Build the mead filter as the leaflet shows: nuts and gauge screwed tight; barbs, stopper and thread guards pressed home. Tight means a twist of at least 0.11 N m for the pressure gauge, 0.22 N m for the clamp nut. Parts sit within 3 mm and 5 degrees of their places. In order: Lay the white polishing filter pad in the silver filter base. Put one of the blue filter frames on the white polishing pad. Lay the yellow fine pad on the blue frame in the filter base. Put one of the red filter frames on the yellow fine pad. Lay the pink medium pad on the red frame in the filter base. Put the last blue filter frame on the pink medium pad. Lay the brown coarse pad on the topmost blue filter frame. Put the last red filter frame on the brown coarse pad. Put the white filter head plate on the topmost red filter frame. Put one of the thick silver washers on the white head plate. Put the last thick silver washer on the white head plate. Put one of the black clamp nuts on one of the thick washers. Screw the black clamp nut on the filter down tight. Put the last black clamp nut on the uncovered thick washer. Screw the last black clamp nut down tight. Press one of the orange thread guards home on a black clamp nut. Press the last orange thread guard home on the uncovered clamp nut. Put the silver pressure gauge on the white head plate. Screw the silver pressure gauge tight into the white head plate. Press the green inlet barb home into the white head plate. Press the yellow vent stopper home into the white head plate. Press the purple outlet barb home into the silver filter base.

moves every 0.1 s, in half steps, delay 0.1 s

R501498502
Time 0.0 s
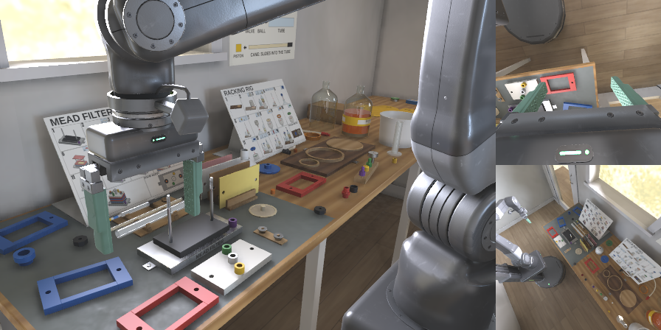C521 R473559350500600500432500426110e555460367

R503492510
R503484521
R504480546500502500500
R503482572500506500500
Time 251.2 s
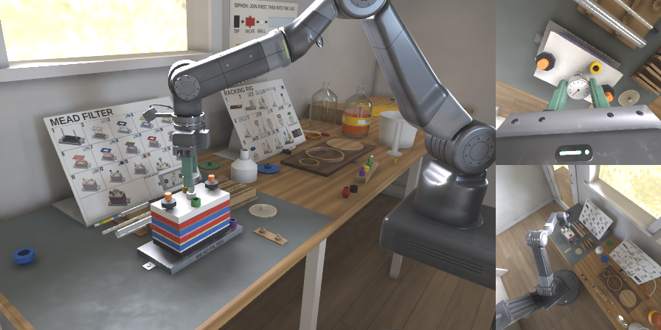C521 R469590454501600500510500600037e550486450

R503498501501612502500
R503498501501614502500
R503498501500614500500
R503498501500614500500
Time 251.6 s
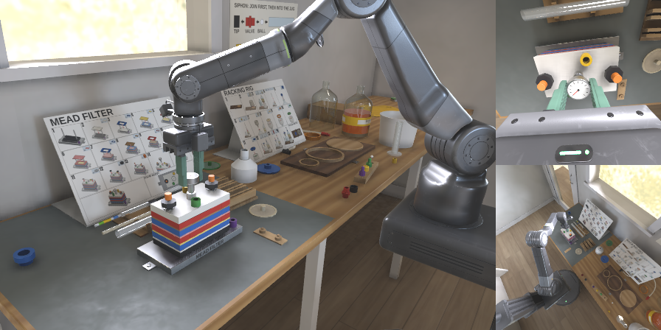C521 R469590454500600500579500561037e550486450

R503498501500614500500
R503498501500614500500
R503498501500614500500
R503498501500614500500
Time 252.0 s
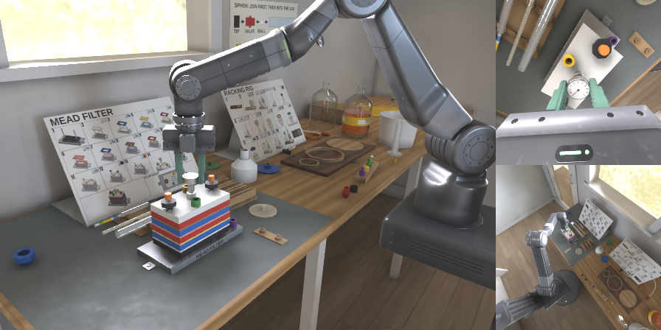C521 R469590454500600500598500482037e550486450

R503498501500614500500
R503498501500614500500
R503498501500614500500
R503498501500614500500
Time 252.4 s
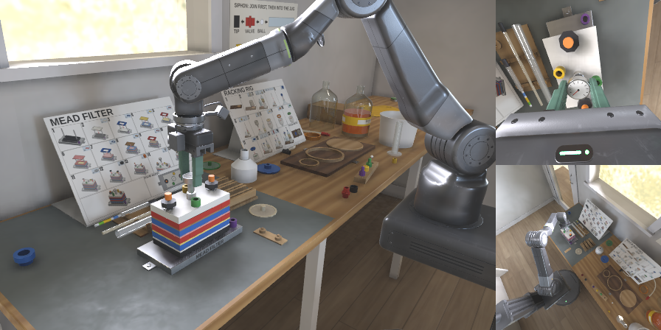C521 R469590454500600500553500415037e551486450

R503498501500614500500
R503498501500614500500
R503498501500614500500
R503498501500614500500
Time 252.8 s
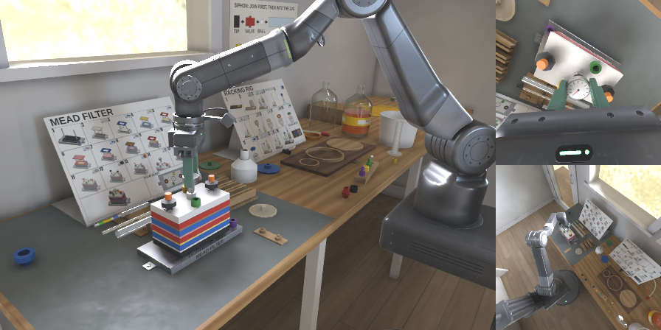C521 R469590453500600500473500404037e551486450

R503498501500614500500
R503498501500614500500
R503498501500614500500
R503498501500614500500
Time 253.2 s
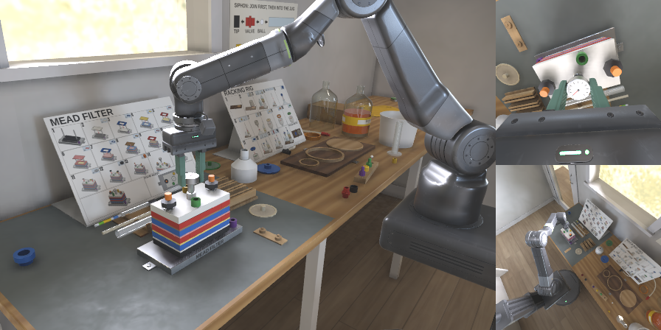C521 R469590453500600500410500456037e551486450

R503498501500614500500
R503498501500614500500
R503498501500614500500
R503498501500614500500
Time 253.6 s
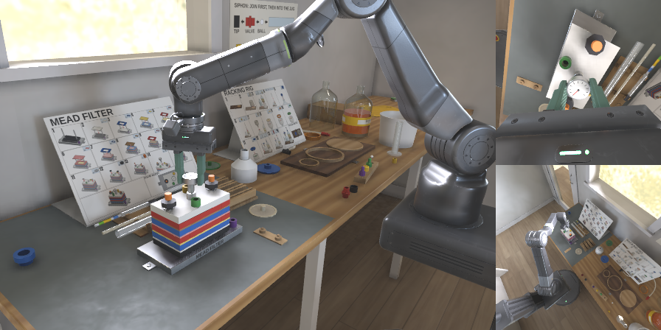C521 R469590453500600500411500546037e550486450

R503498501500614500500
R503498501500606500510
R503498501500568500500
hold
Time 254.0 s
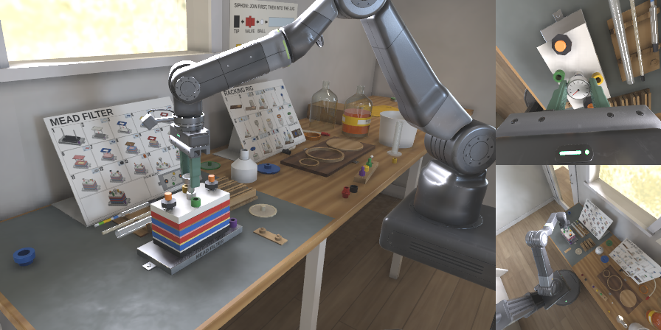C521 R469590453500600500459500591037e550486450

hold
hold
hold
R503498501500492500500
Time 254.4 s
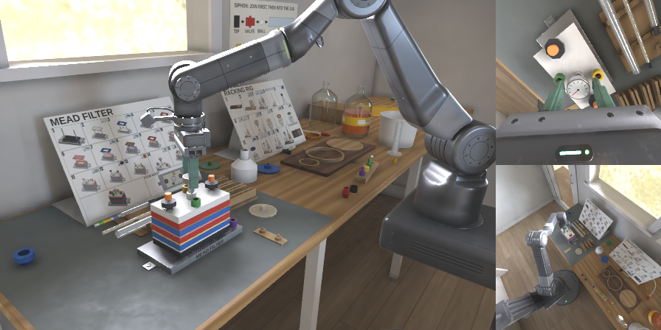C521 R469590454500600500464500593047e550486450

R503498501500454500500
R503498501498412501500
R503498498498390501500
R504498500500386500500
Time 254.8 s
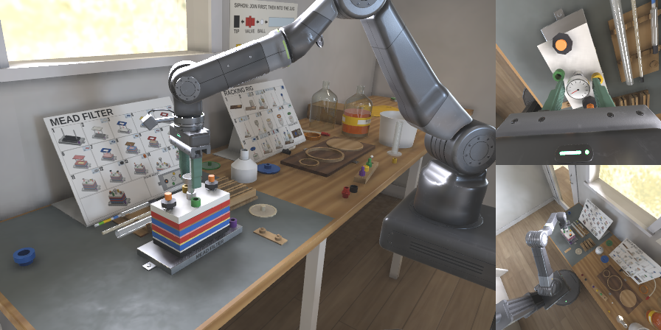C521 R469590454500600500428500570047e550486450

R503498501500386500500
R503498501500386500500
R503498501500386500500
R503496501500386500500
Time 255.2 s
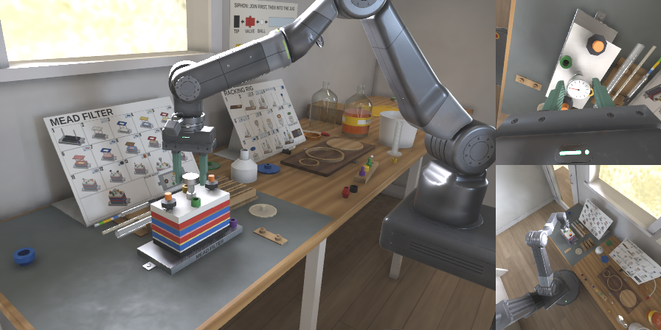C521 R469590453500600500400500493047e550486450

R503498501498386501500
R503498501498388501500
R503498501500388500500
R503498501500386500500
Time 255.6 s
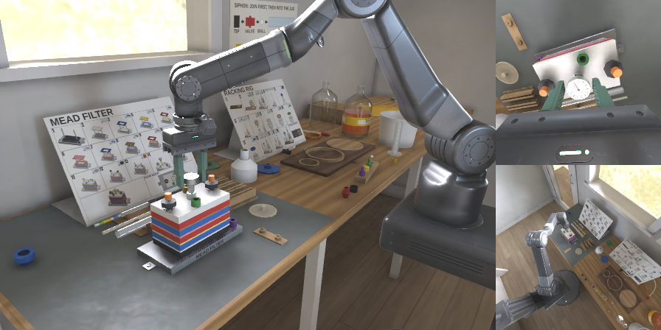C521 R469590454500600500446500416047e550486450

R503498501500386500500
R503498501500386500500
R503498501500386500500
R503498501500386500500
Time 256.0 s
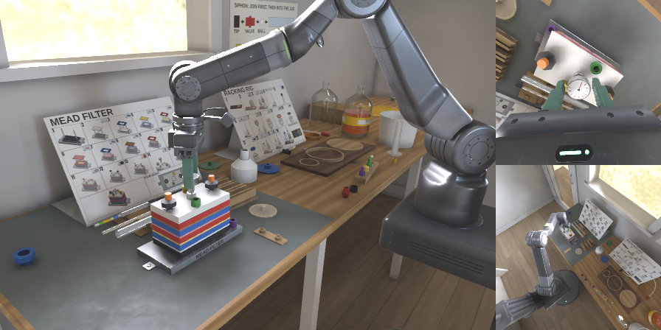C521 R469590454500600500516500401047e550486450

R503498501500386500500
R502498499498386501500
R502498499498386501500
R501498502501386502500
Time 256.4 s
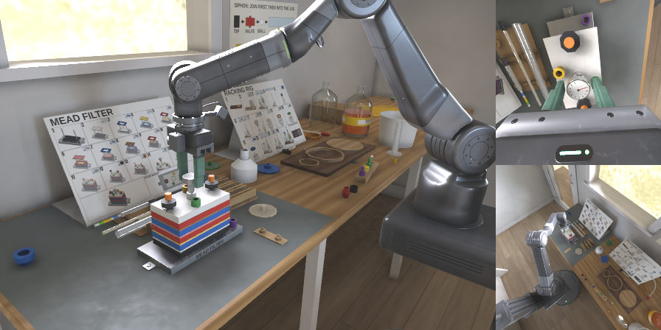C521 R469590453500600500589499455047e550486450

R501498502501386502500
R502498499500386500500
R503498501500386500500
R503498501500386500500
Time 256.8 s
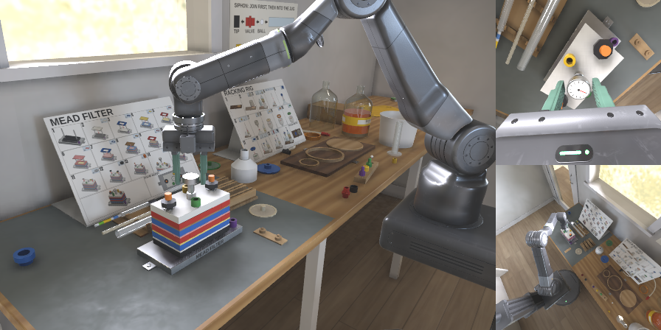C521 R469590454500600500596500526047e550486450

R503496501500386500500
R502498499500386500500
R503498498498386501500
R504498500498394501477
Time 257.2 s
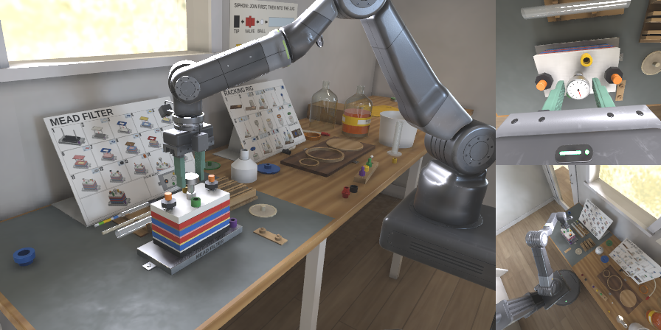C521 R469590454500600500545500589047e550486450

R503498501500434500500
R503498501500476500500
R503498501500496500500
hold
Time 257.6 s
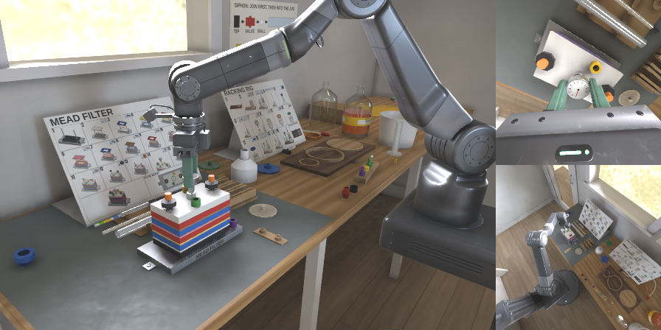C521 R469590454500600500506500600037e550486450

hold
R503498501500546500500
R503498501500592500500
R503498501500612500500
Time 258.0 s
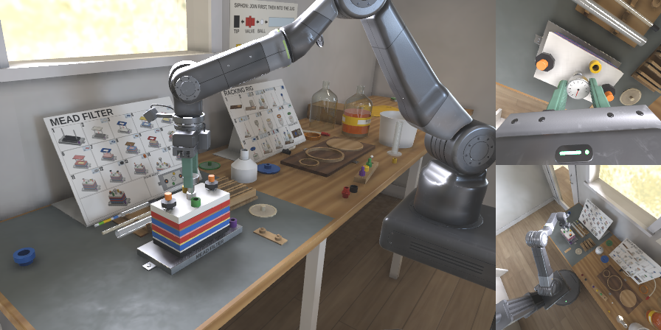C521 R469590454500600500528500596037e550486450

R503498501500614500500
R503498501500614500500
R503498501500614500500
R503498501500614500500
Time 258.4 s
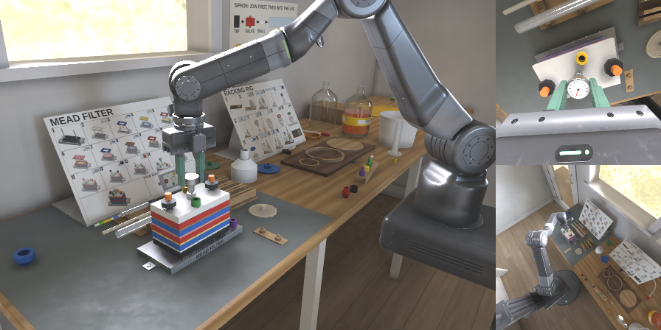C521 R469590453500600500590500544037e550486450

R503498501500614500500
R503498501500614500500
R503498501500614500500
R503498501500614500500
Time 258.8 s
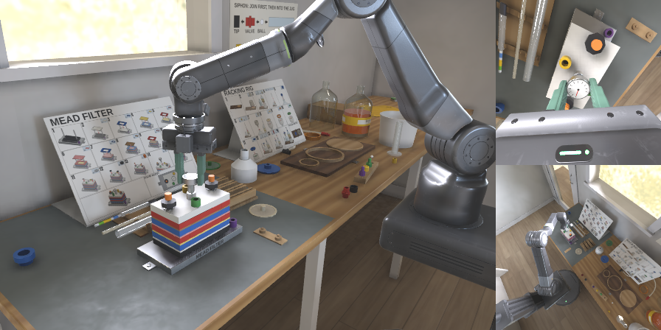C521 R469590453500600500593500463037e550486450

R503498501500614500500
R503498501500614500500
R503498501500614500500
R503498501500614500500
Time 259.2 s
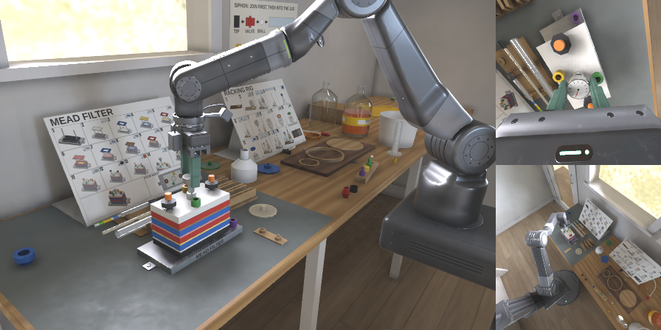C521 R469590454500600500525500403037e550486450

R504498500500614500500
R504498500500614500500
R504498500499614498500
R504498500499614498500
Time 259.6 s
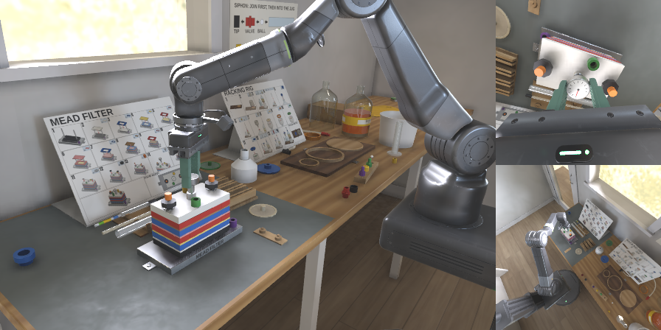C521 R469590454500600500445500417037e550486450

R504498500500614500500
R504498500500614500500
R503498501499614498500
R503498501500614500500
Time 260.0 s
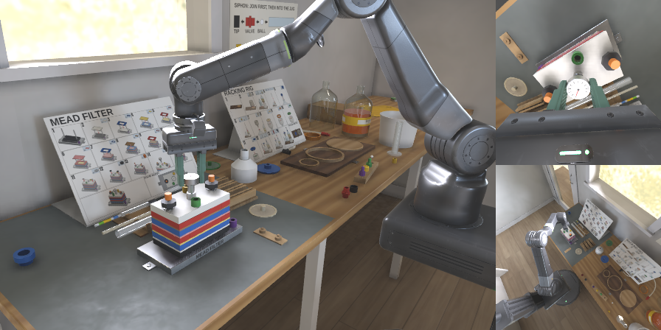C521 R469590454500600500403500475037e550486450

R503498501500614500500
R502498499500614500500
R502498499500614500500
R502498499500614500500
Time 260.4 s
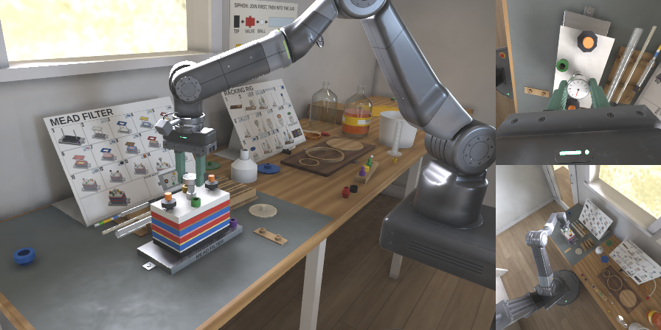C521 R469590454500600500416500555037e550486450

R503498501500606500510
R503498501500568500500
R503498501500526500500
hold
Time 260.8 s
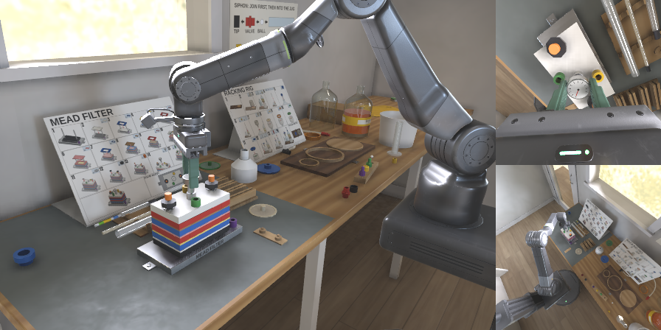C521 R469590454500600500464500593037e550486450

hold
hold
R502498499500492500500
R502498499500456500500
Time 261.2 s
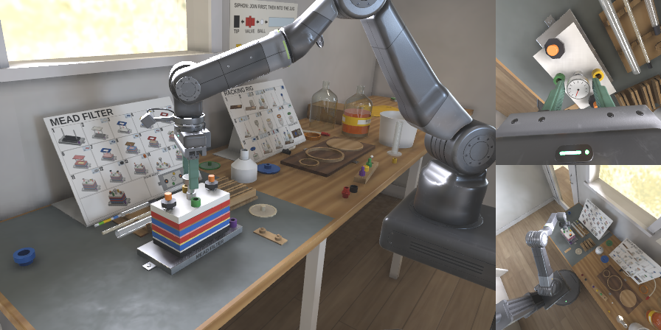C521 R469590454500600500463500593047e550486450

R503498501500416500500
R503498501500396500500
R503498501498390501500
R504498500498390501500
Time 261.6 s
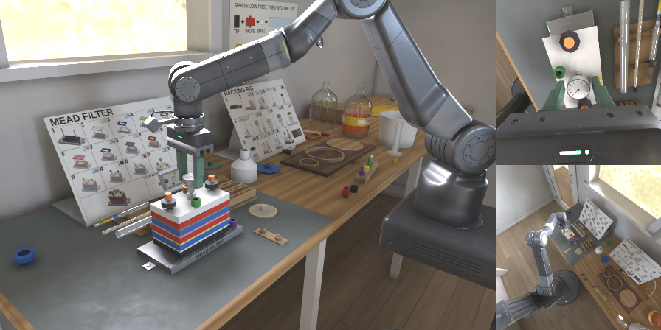C521 R469590453500600500417500556047e550486450

R504498500500390500500
R503498501500390500500
R503498501500390500500
R503498501500392500500
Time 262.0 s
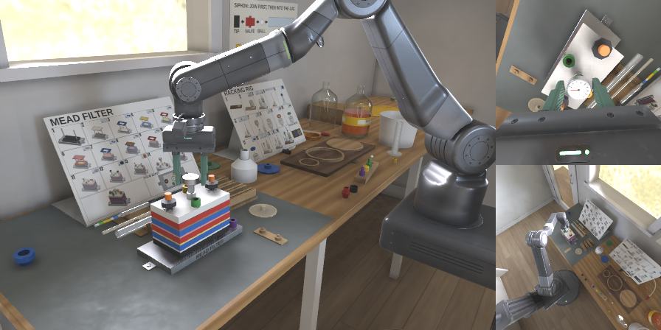C521 R469590453500600500402500478047e550486450

R503498501500398500483
R503498501500436500500
R503498501500476500500
hold
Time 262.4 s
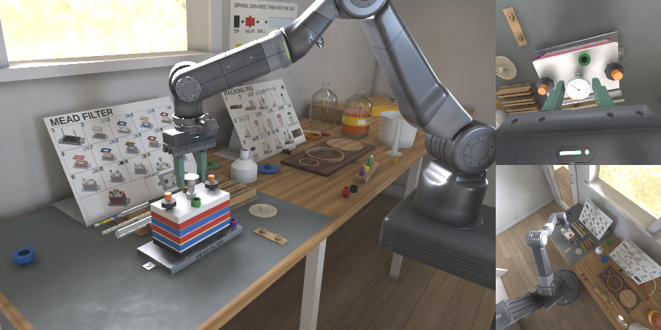C521 R469590454500600500430500428047e550486450

hold
hold
hold
hold
R503498501500542500490
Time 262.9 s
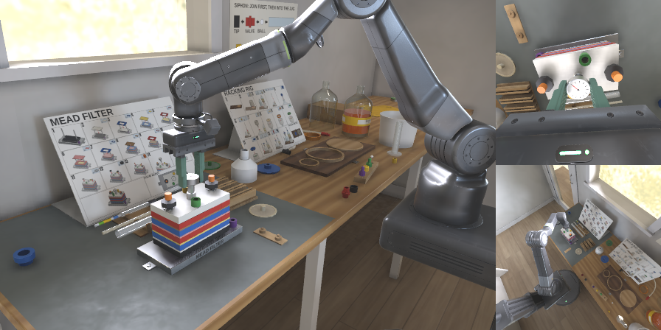C521 R469590453500600500431500428037e550486450

R503498501500586500500
R503498501500604500500
R503498501500604500500
R503498501500604500500
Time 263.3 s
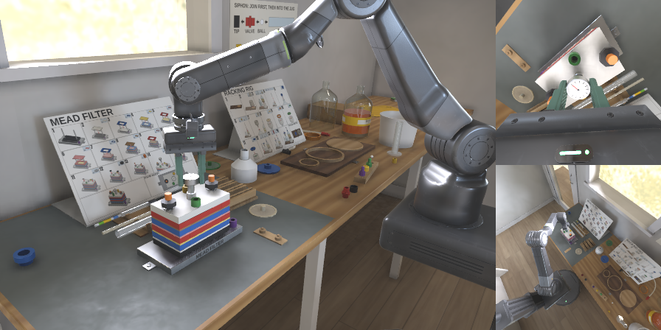C521 R469590453500600500401500488037e550486450

R503498501500606500500
R503498501500606500500
R503498501500606500500
R503498501500606500500
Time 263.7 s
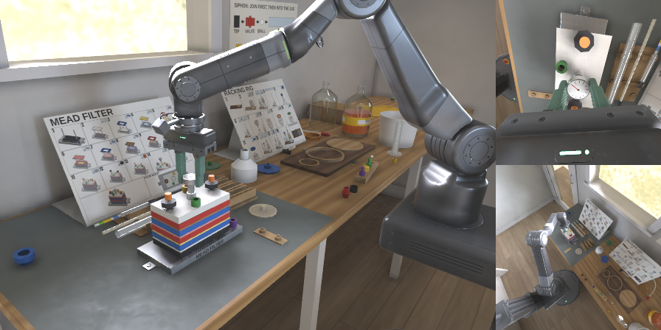C521 R469590453500600500426500567037e550486450

R503498501500598500500
R503498501500564500500
R503498501500528500500
hold
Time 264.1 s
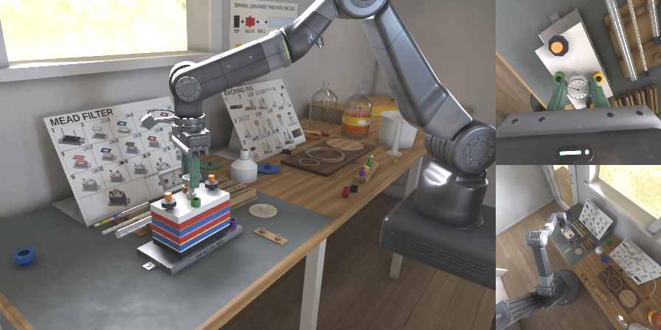C521 R469590454500600500455500589037e550486450

hold
R502498499500504500510
hold
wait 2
R503498501
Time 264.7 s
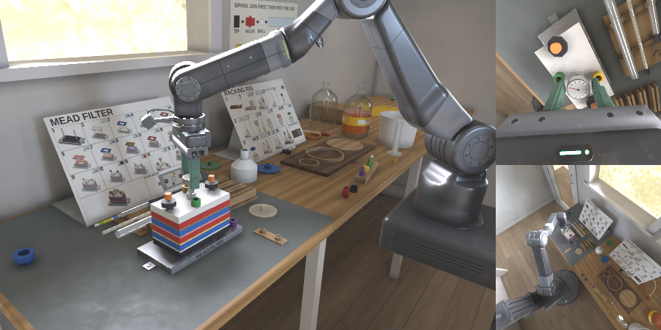C521 R469590453500600500456500590047e550487450

hold
hold
R503484501
R505468501
R516452511
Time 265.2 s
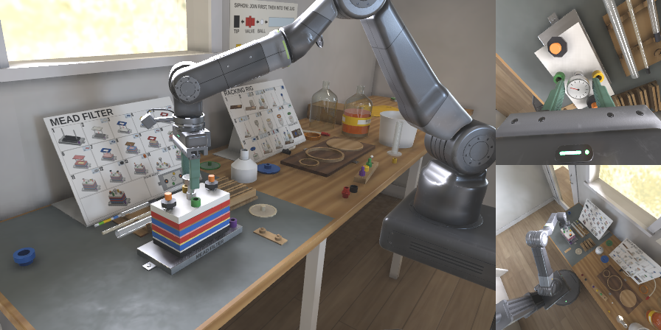C521 R469589453500600500457500590047e551485451

R532446527
R561456552
R584472571
R597486582500502500500
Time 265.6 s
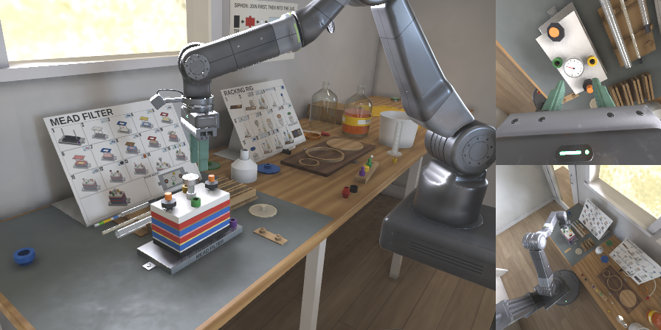C521 R478579461500600500457500590047e562476456

R599492586500504500477
R600498587502504499500
R600500587502506499500
R602504586502506499500
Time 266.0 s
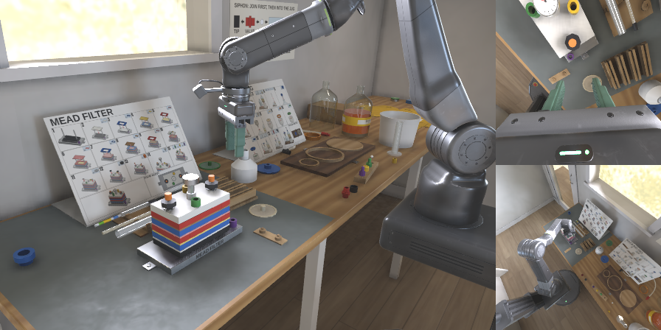C521 R499578480500600500459500591047e576467464

R602506586500506500500
R600508587500506500500
R600508587502508499500
R599510586502508499500
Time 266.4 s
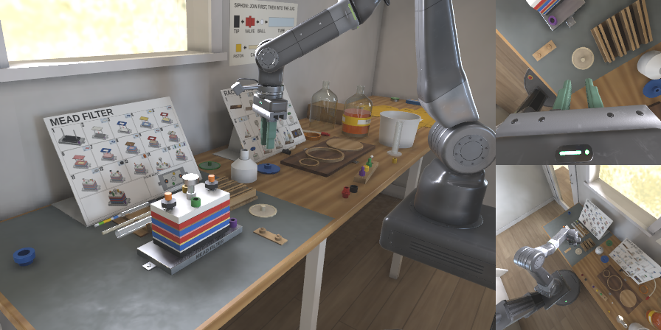C521 R520580498500600499464500593024e587463470

R599512586502506499500
R597514587500506500500
R597514587500506500500
R597516587502506499500
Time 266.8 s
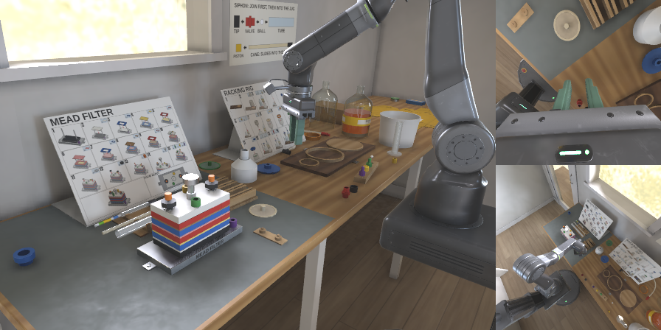C521 R541583516499600499468501595024e595461476

R599518586502506499500
R597518587502506499500
R597520587502508499500
R597522587502508499500
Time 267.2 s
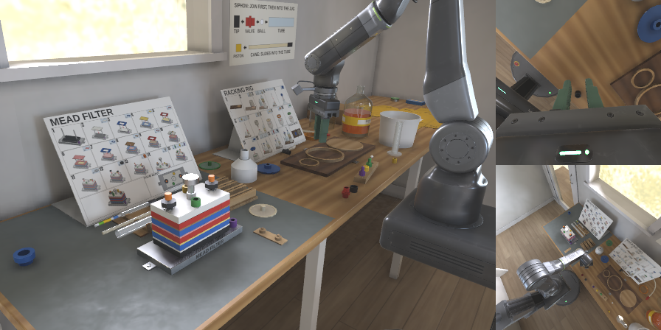C521 R561587534499600499473500596024e600461484

R597524587501506497500
R596526588501506497500
R596530588502506499500
R595532586502506499500
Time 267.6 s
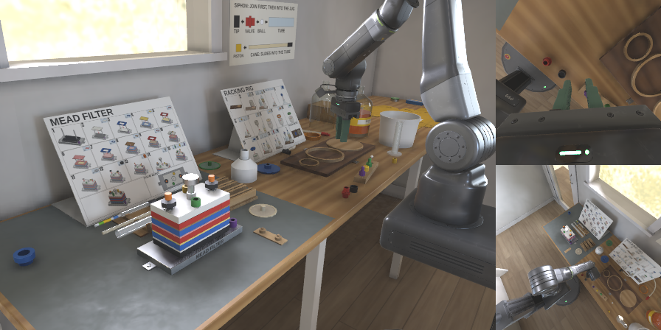C521 R582592552500600499478501597024e602464497

R595536586502504499500
R593542584502504499500
R590546579
R577550568
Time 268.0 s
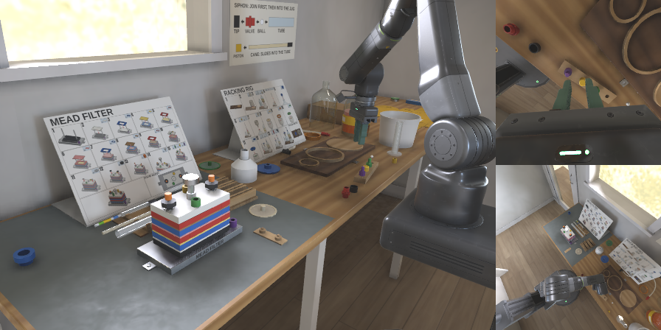C521 R602600570499600499481500598024e607471514

R561552557
R538548538502502499500
R521538520
R509522507
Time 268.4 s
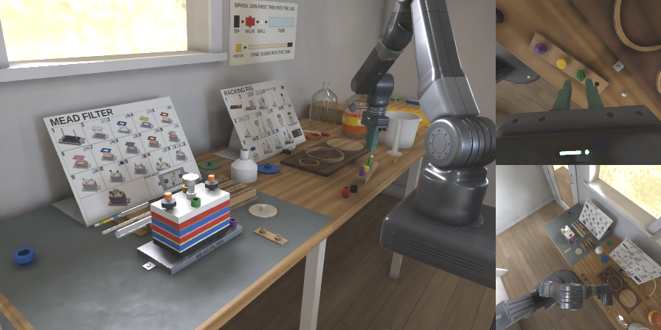C521 R613611580499600499482500598024e610478526

hold
hold
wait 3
R498498497
hold
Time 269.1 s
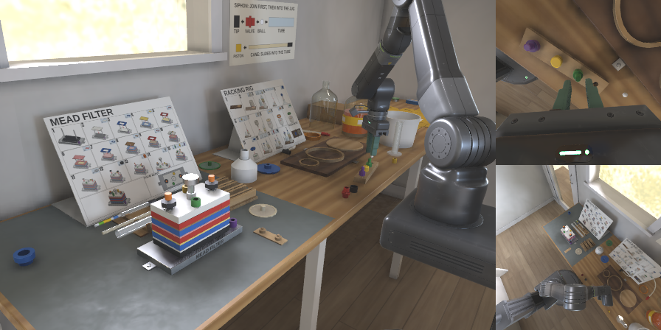C521 R614613581500600500482500598024e610479527

R498498497
hold
hold
R499508498
R499520498
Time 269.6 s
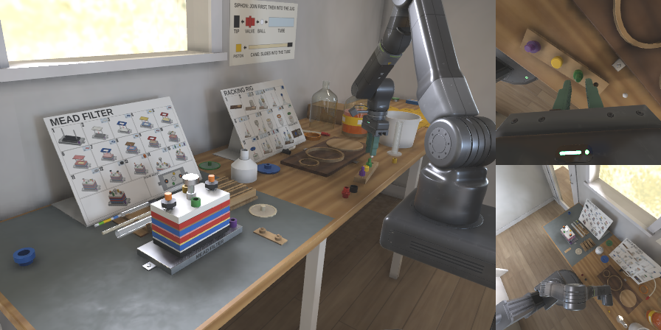C521 R614613581500600500482500598024e610479528

R499530498
R501534497
R501528497
R501516497
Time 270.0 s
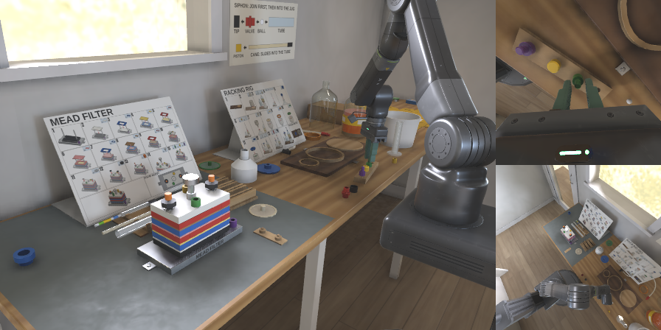C521 R614620581500600500482500598024e609483532

hold
hold
R501498497500500500476
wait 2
R499498498
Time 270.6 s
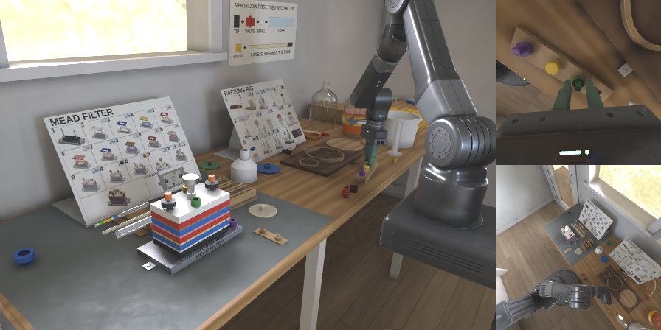C521 R614621581500600500482500598017e608483533

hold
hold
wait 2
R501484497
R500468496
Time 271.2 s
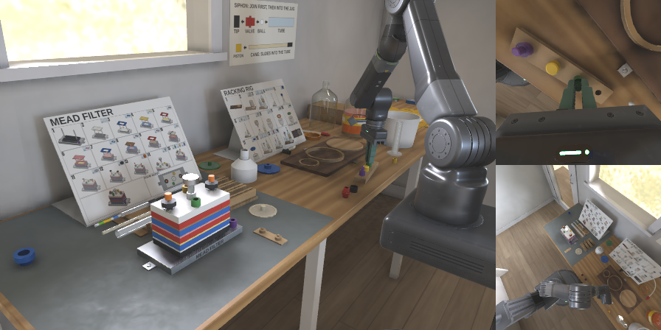C521 R614620581500600500482500598010e608483532

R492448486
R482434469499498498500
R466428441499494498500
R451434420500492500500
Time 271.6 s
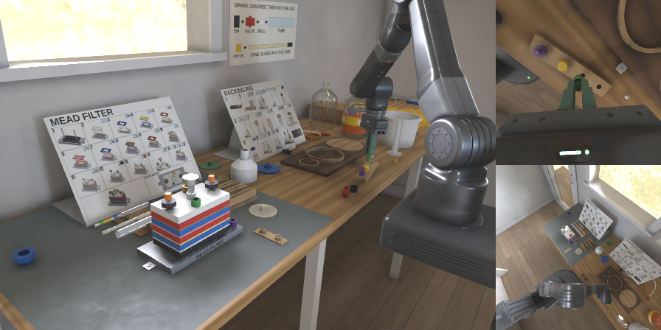C521 R610607575500600500480500598011e608474520

R440442405500488500500
R437450400500482500500
R435456397498476501500
R433460398498472501500
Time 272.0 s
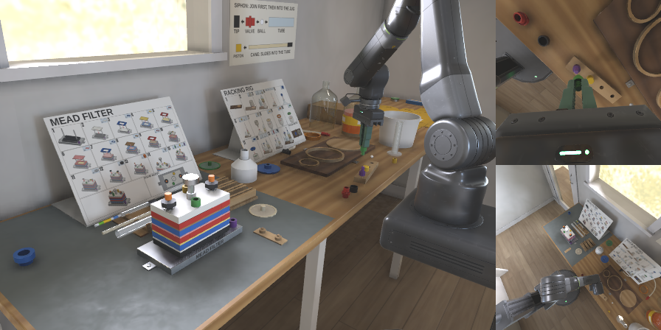C521 R596597554501600500468500595010e606464499

R429464398498468501500
R427466399498466501500
R427468399498464501500
R425470400498462501500
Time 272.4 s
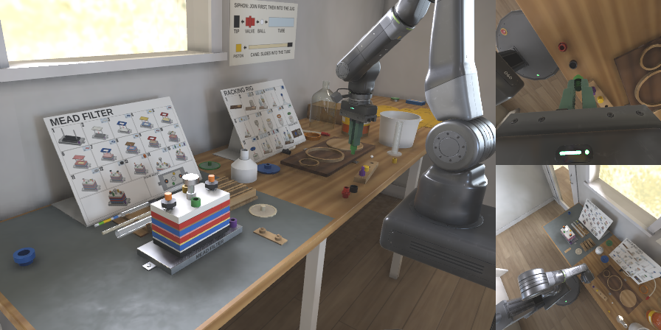C521 R581589533501600500446500584010e607459481

R422472402498462501500
R418474404498462501500
R415474406498462501500
R413476407498462501500
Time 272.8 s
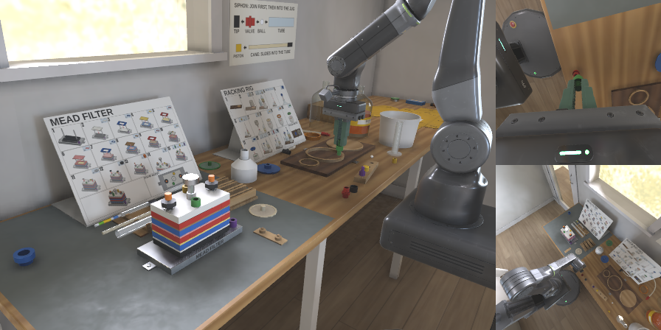C521 R564583513501600501425500566010e610457470

R410476409498462501500
R408478410498462501500
R405480414497462502500
R402480416497462502500
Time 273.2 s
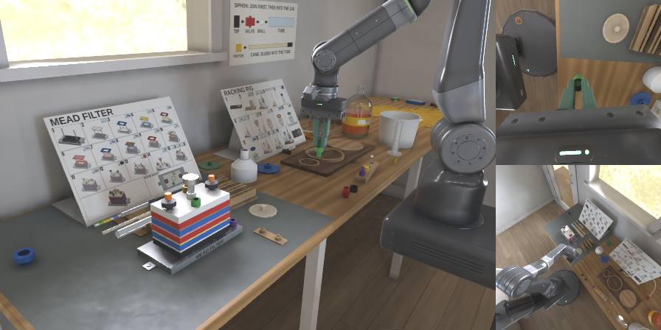C521 R546579494501600500410500543010e607457466

R400482420498462501500
R400484420498462501500
R396484422498462501500
R395484425498462501500
